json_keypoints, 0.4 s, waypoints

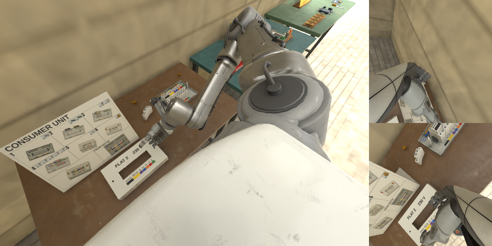R 406 -107 180, 14 88 -45, 27 -47 -84, 76, tips 11 4 133, 25 97 135, 7 97 135, -12 98 131. L 565 252 547, 63 -67 -39, -43 -72 54, 104, tips 9 10 133, 25 -112 135, 6 -113 135, -11 -113 131. Base. Head -43 58. Camera 103 -47 760, 38 -36 -85, -69 -73 0
{"right": {"points": [388.9, -212.6, 234.5, 392.9, -84.2, 220.5, 419.1, -129.6, 140.2], "thumb": [11.1, 4.5, 133.5], "index": [25.2, 96.5, 135.5], "middle": [6.9, 96.6, 135.0], "ring": [-11.6, 97.6, 131.3]}, "left": {"points": [489.4, 332.2, 594.2, 538.0, 207.0, 580.4, 591.8, 296.3, 513.8], "thumb": [8.8, 9.9, 133.1], "index": [24.9, -112.5, 134.8], "middle": [6.5, -112.6, 135.3], "ring": [-11.4, -113.2, 131.3]}, "base": [0.0, 0.0, 0.000], "head": [-0.756, 1.017]}

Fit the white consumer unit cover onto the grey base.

{"right": {"points": [388.5, -212.3, 234.5, 392.5, -83.9, 220.6, 418.7, -129.4, 140.1], "thumb": [11.3, 3.8, 133.3], "index": [25.2, 96.6, 135.5], "middle": [6.9, 96.7, 135.0], "ring": [-11.6, 96.9, 131.3]}, "left": {"points": [453.5, 284.6, 478.4, 486.8, 154.6, 463.9, 535.0, 234.8, 383.0]}, "base": [0.0, 0.1, 0.000]}
